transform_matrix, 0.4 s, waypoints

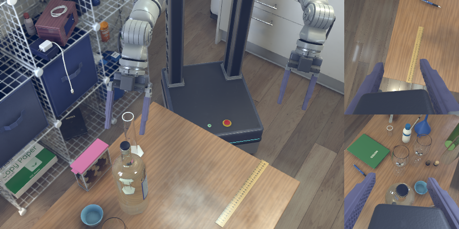R 831 -483 418, 63 -25 -74, -37 -93 0, 80. L 803 -17 390, 45 -25 -86, -49 -87 0, 56. Camera 1457 -468 1240, -61 10 -78, 17 99 0
right matrix: 0.684 -0.375 0.625 0.831 -0.277 -0.927 -0.252 -0.483 0.675 0.000 -0.738 0.418; gripper: 0.080
left matrix: 0.748 -0.486 0.453 0.803 -0.416 -0.874 -0.251 -0.017 0.518 -0.001 -0.856 0.390; gripper: 0.056

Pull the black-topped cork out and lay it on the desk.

right matrix: 0.672 -0.375 0.639 0.830 -0.272 -0.927 -0.258 -0.483 0.689 0.000 -0.725 0.348
left matrix: 0.740 -0.485 0.465 0.803 -0.412 -0.874 -0.257 -0.016 0.531 -0.001 -0.847 0.319
